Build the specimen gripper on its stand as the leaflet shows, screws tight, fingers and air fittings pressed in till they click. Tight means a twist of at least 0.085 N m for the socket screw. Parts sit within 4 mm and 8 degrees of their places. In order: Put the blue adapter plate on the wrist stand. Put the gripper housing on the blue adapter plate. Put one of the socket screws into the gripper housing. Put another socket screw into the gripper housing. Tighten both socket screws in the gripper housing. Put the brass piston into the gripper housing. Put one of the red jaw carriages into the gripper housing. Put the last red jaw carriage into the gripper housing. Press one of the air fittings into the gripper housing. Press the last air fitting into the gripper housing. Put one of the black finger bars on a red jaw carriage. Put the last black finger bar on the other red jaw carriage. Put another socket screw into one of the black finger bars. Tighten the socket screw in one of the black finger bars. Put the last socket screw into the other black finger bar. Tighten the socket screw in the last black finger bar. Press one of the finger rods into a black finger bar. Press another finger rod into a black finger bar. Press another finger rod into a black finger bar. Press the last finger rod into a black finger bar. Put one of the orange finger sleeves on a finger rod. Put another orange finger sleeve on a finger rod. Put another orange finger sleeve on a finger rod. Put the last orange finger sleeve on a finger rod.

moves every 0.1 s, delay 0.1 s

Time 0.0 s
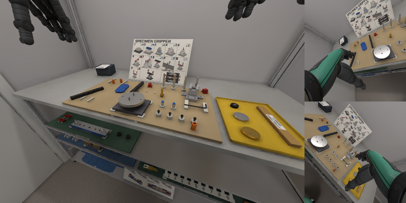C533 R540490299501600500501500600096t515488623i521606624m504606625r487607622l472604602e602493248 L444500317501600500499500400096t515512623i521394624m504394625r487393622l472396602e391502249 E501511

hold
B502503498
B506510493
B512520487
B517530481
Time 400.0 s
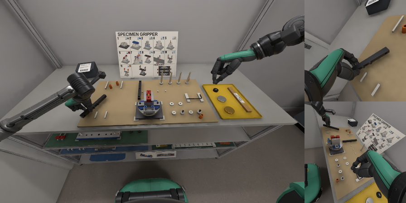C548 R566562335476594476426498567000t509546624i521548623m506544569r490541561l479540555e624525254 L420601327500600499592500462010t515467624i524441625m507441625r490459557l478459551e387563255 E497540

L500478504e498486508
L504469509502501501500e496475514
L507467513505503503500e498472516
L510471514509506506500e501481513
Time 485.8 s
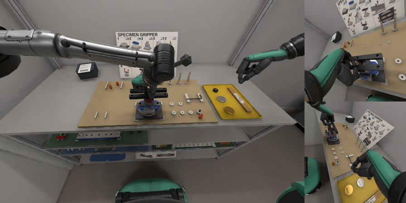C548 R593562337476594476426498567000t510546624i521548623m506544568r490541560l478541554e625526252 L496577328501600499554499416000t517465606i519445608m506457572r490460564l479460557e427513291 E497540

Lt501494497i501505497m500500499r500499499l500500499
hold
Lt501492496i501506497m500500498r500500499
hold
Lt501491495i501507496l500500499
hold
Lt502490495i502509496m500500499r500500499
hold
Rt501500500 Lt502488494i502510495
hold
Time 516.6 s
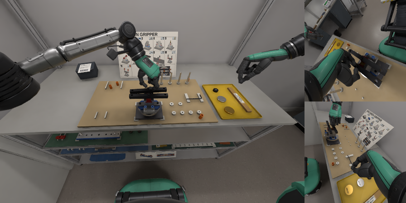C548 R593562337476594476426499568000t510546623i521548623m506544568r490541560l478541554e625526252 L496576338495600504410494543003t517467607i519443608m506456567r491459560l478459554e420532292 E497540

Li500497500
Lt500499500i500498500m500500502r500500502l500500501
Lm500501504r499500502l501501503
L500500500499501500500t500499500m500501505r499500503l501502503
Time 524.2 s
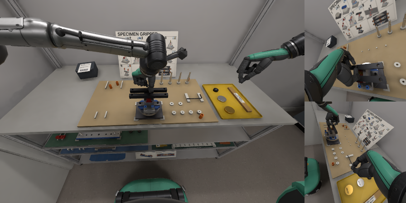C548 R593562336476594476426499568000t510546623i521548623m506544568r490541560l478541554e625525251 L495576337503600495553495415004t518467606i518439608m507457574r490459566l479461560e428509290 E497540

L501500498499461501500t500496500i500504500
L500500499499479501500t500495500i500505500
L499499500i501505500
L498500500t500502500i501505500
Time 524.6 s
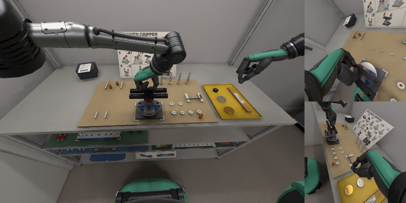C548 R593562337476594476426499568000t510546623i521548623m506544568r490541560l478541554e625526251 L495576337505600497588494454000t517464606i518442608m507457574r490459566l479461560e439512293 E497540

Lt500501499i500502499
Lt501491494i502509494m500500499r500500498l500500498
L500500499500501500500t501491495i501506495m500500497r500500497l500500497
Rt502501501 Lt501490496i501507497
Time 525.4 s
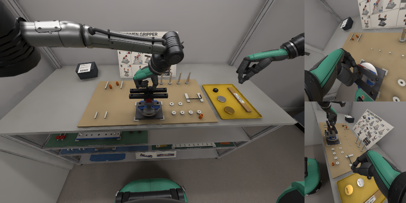C548 R593562337476594476426498568000t509545625i521548623m506545568r490541560l478541554e625526251 L495576337504600496579494439000t518464606i519445608m507457570r490459561l479460556e436510292 E497540

L499501501499552500500t501488494i502511494m500499499r500500499l500500499
L500501501500552500500t501487493m500499499
L501501501500552499500e461509487
L501501501499552499500t502486492i500512492m500500499r500499499
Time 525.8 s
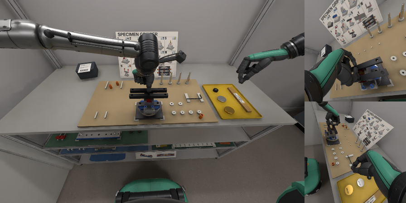C548 R593562337476594476426498568000t509545625i521548623m506545568r490541560l478541554e625526252 L495576338499600494515494401000t518464606i521445608m507456568r490459560l478460555e419510288 E497540

L501501500499552500500
L501501500500550499500t502485491i500513491m500500499l501499499e478516492
Ri499499500 L501501501500548499500
L501501501500547499500t503484490i502514491m500500499r500500499
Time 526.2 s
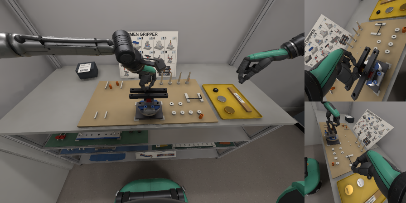C548 R593562337476594476426498568000t509545625i521548623m506545568r490541560l478541554e625526251 L495576338495600495442493419000t518464606i520445608m507456567r490458560l478460554e407516283 E497540

Rm500499500 L501501500499547499500
Rt503501500i500500499m500499501r500500501l500499501 L501501500499549500500t503483489i503515490l500500499
Ri500501500m500499502r500500502 L501501500499551500500e521521514
Ri501500500l501499501 L501501499499552499500t503482488i504516489m500500499r500500499
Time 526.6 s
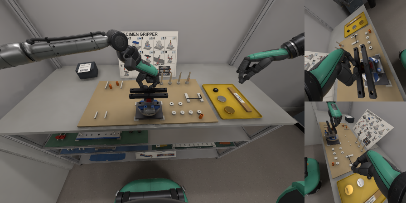C548 R593562337476594476426499568000t509545625i521548623m506545568r490541560l478540555e625526251 L496576338493600499403493476000t518464606i519445608m507456566r490458559l479459553e408525286 E497540

Rt502502499i500499500m500499501l501500500 L501501499499550499500
Rm500499500r500500499 L501501499499533500500t503480487i504517488
Rt502501500m500500499 L500502500499513500500t502484490i503514491
Lt501493497i501506497
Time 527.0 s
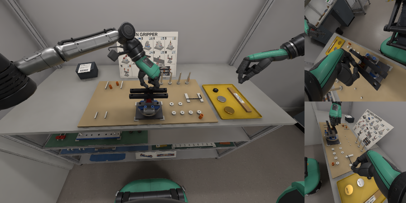C548 R593562337476594476426499568000t510546624i521548623m506544569r490541562l479540555e625526251 L497576338495600503409494541000t518464606i519445608m507456565r490458558l478459553e420531291 E497540

L497501501t500501500i500499500
Rt502501500 Lt500502500e499497500
Lt500503500i500498500
Rm500499500 Lt500503500i499497500
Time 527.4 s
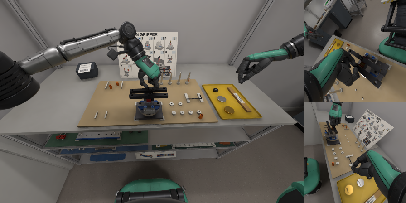C548 R593562337476594476426498568000t509545624i521548623m506544569r490541561l479540555e625526252 L496576338495600503410494543000t518464606i519444608m507456565r490458558l478459553e420531292 E497540

Rr500500501 Lt500503500i499496500
Lt500501500
Lm500500501r500500501
Li500499500m500501504r500501504l500502502
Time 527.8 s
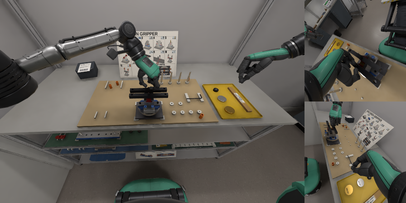C548 R593561336476594476426499568000t509545624i521548623m506544569r490541562l479540555e625525251 L496576338495600503410494543005t517468606i518440607m507456565r490458558l478459553e420530292 E497540

Lm500500506r500501504l501502503
Lm499500506r500501505l501502503
L500500500500501500500m499500504r500501504l501501503
Lr500500502l500500502
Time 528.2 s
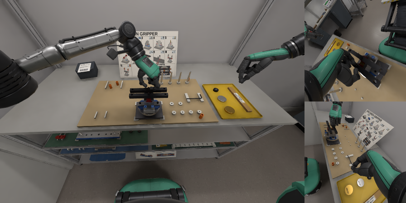C548 R593561336476594476426499568000t509545624i521548623m506544569r490541562l479540555e625525251 L496576338495600503410494543005t517467606i518439608m506456572r490460563l479462556e420530292 E497540

Lm500500502r500500502
Ri501500500 Ll500500501
Ll500500501
Ll500500501
Ll500499501
hold
Ri499500500
hold
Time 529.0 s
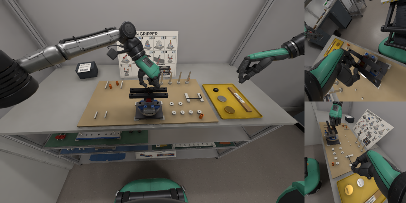C548 R593561336476594476426499568000t510545624i521548623m506544569r490541562l479540555e625525251 L496576338495600503410494543005t517467606i518439608m506457574r490460566l478461559e421530292 E497540

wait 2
L500499499500480500500
L499499499500461500500
L498499500500454500500e468487484
L498499500501454500500
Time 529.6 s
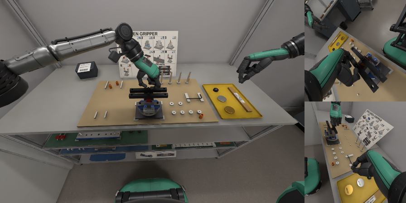C548 R593562336476594476426498568000t510545624i521549623m506544569r490541562l479540555e625525251 L496576338494600501402494517005t517467606i518439608m506457574r490460566l478461559e414529289 E497540

L499500499501454499500
L499500499501454499500e487475488
Rm500500501 L499499499500454499500
L499498498500454500500
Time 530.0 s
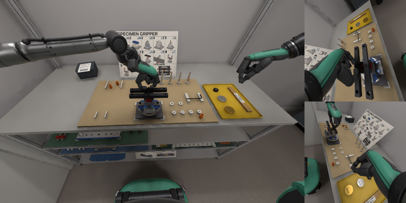C548 R593562336476594476426499568000t510545624i521549623m506544569r490541562l479540555e625525251 L495576338494600497413494450005t517467606i518439608m506457574r490460566l478461559e406521283 E497540

L499500498501453500500
L500500499501453500500e519480505
L500500499500453500500
L500499499500453501500
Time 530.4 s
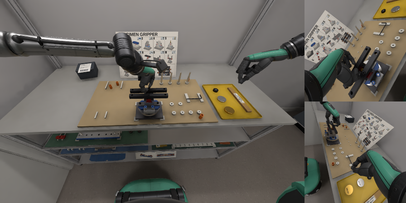C548 R593562337476594476426499568000t510545624i521549623m506544569r490541562l479540555e625526252 L495576337498600494465494407005t517467606i518439608m506457574r490460566l478461559e410512284 E497540

L500499499500454501500e534491512
L500499499501454501500
L501499499500453501500e539496511
L501500498500453501500
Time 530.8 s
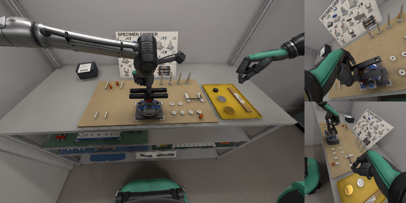C548 R593562337476594476426499568000t510545624i521549623m506544569r490541562l479540555e625526252 L495576337502600495532494405005t517467606i518439608m506457574r490460566l478461559e423508288 E497540

L501500498500453501500e539504509
L501500498499457501500t500497500i500503500
L500500499499473501500t500495500i500505500
hold
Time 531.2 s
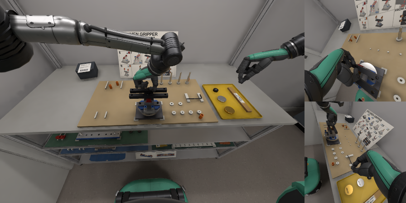C548 R593562337476594476426499568000t510545624i521549623m506544569r490541562l479540555e625526251 L496576336505600497584494447004t518467606i518440608m506457574r490460566l478461559e438509292 E497540

L499499500i501505500
Lt500503500i501505500
L499500500t501499498i501503498
Lm500500499r500500499l500500499
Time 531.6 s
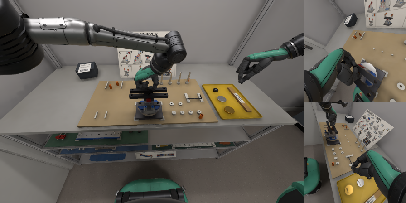C548 R593562337476594476426499568000t510545624i521549623m506544569r490541562l479540555e625526252 L496576337504600497588495454000t518465607i519445608m506457574r490460566l478461559e440510292 E497540

L500500499500501500500t500495498i500502498m500500498r500500498
L500500500500504500500t500495498i500503499m500500497l501500498
L499500501499521500500t500494498i500504499r500499498
L499500501499540500500i501505498m500500498r500499498e471491493
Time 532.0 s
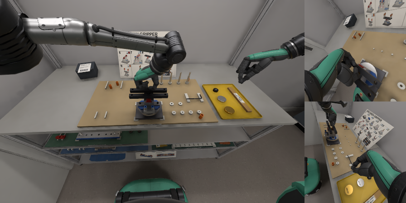C548 R593562337476594476426499568000t510545624i521549623m506544569r490541562l479540555e625526251 L495576336504600497587495451000t518465606i519445607m506456572r490460564l479461558e439510292 E497540

L499501501500549500500t501493497l500500499
L500501501500551500500t501492496i501506497m500500499
L500501501499552500500e459502488
L500501501499552499500t501491495i501508496m500500499r500500499l500499499
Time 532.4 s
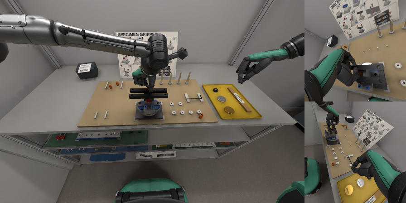C548 R593562337476594476426498568000t510545624i521549623m506544569r490541562l479540555e625526252 L495576337501600494539494408000t518464606i519445608m506456570r490459563l479461557e425508289 E497540

Rt502500500 L501501501499552499500
L501501500500552500500t502489495m500500499r500500499e469513488
L501501500500550499500t502489494i502509495m500500499r500500499l500500499
Ri501500500 L501501500499548499500
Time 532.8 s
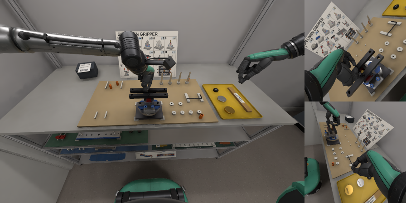C548 R593562337476594476426499568000t510545624i521549623m506544570r490541562l479540555e625526251 L496576338497600495463494407000t518464606i519445608m506456569r490459562l479460556e411512284 E497540

Rt502501500i501499500 L501502500499548499500t501488493i502510494m500500499
Rm500500499r499500499 L502501501500548499500
L502501500499548500500t502487492i501512493m500500499r500499499e508533510
Rt501500500i499501500 L501501500499550500500
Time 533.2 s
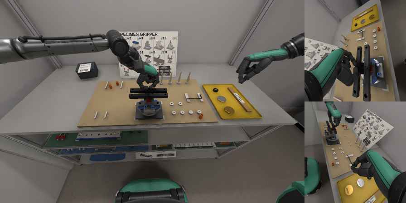C548 R593562337476594476426499568000t510545624i522548624m506544570r490541561l479540555e625526252 L496576338494600498411494454000t518464606i520445608m506456568r490459561l478460555e407521284 E497540

Rm500500501r500500501l500500501 L501501499499552499500t502485491m500500499l500500499
L501501499499552499500i501513492r499500499
Rt502501500i500499500 L501501499499539500500e530506513
Rm500500499r500500499l500500499 L501501499499519500500i502514491m500500499
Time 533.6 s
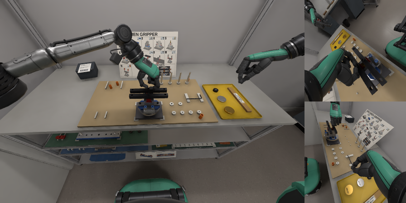C548 R593562337476594476426499568000t509545624i521549623m506544570r490541562l479540556e625526252 L496576338495600503404494528000t518464606i520445608m506456567r490458560l478460554e417532290 E497540

L499501500t501492496i500507496
Ri500499499 L498501501t501500500i499500500m500500501r501500500
L498501501t500501500i500499500m500500501
Lt500502500i500498500
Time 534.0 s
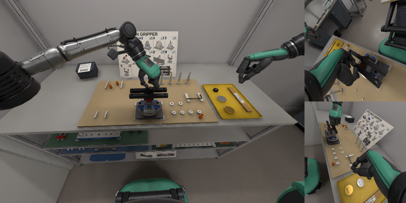C548 R593562337476594476426499568000t510545624i521548623m506544569r490541561l478540555e625526252 L497576338496600503410495544000t517464606i519445608m506456567r490458559l478460554e421532292 E497540

Lt500503500i500497500
Rm500500499 Lt500504500i500496500
Lt500502500i501497500
Rt502502500 Li500497500m500500501r500500502l500500501
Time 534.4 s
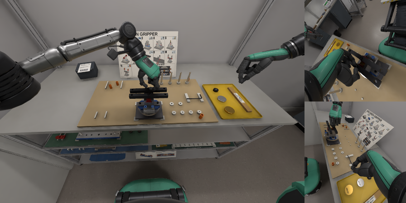C548 R593562336476594476426499568000t510545624i522548623m506544569r490541561l478540555e625525251 L496576338495600503410494543003t517467606i519442608m506456567r491458560l478460554e421532292 E497540

L500500500500496500500t500499500m500500504r500502503l500500502
L500500500500479500500i498499500m500500505r500502503
L499500500500462500500m500500504r500501503l500500502e472492488
L498499499500455500500m500500503r499500503
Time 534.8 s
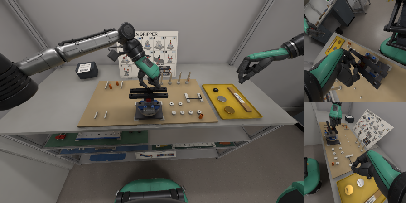C548 R593562336476594476426498568000t510545625i522548623m506544568r490541561l478540555e625525251 L496577338494600502405494531005t517467606i519439608m506457571r491460562l478460556e417532291 E497540

L498499499501454499500l501501503
L498499499501454499500l501501503e480480487
Ri499499500 L499499499500454500500r500500501
L499499499500453500500
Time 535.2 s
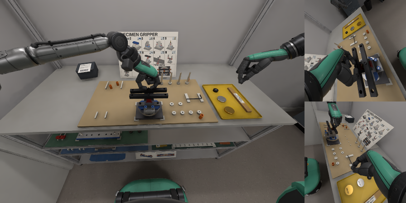C548 R593562337476594476426499568000t510545625i522548623m506544568r490541561l478540555e625526252 L495577338494600498407494465004t517467606i518439608m506457574r490460565l479461559e407525285 E497540

L499499499501453499500
Rt502501500i500499500m500499500 L499500498501454500500e511480502
Ri500500499m500499501r500500501l501500501 L500500498500454500500
Rt502501500i500500499m500499502 L500499499500453500500
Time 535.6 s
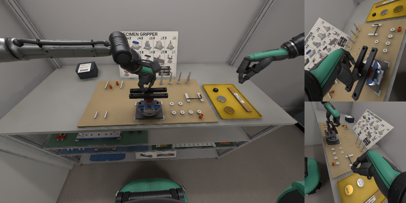C548 R593562337476594476426499568000t509545625i521548624m506544568r490541561l478540555e625525252 L495576337497600495450494413004t517467606i518439608m506457574r490460566l479461560e407516283 E497540

Rr500500501l501500501 L500499499501453501500e531488511
Rt503502499i500499500m500500501 L500500499500453501500
Rm500500499r500500499 L500500499500453501500e538493512
Rl500500499 L501500498500454501500
